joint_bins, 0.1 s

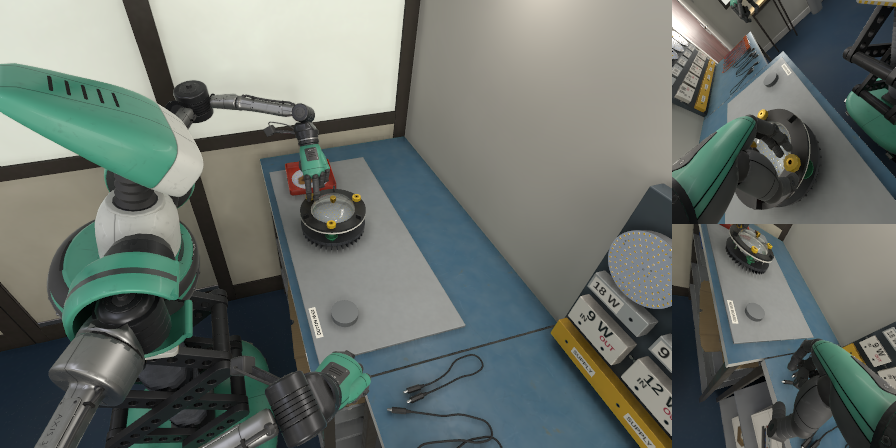R joints 100 116 -74 125 120 -68 -36, 362 -380 956, 1 0 -100, 71 70 1, 30, tips 16 16 107, 16 78 107, 6 43 74, -10 40 66, -21 39 60. L joints 130 72 -116 106 130 -70 -63, 461 239 913, -1 2 -100, -1 100 2, 30, tips 15 -24 124, 24 -70 126, 6 -69 125, -10 -41 60, -22 -40 54. Torso joints 168. Base. Camera 296 -664 1605, 19 72 -67, 96 -27 -1

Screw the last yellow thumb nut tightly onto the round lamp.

128 128 128 128 128 128 128 79 128 128 128 128 128 128 128 128 128 128 128 128 128 128 128 132 139 128 144 100 140 179 82 128 128 128 128 128 128 128 128 128 128 127 128 128 128 128 128 128 128 128
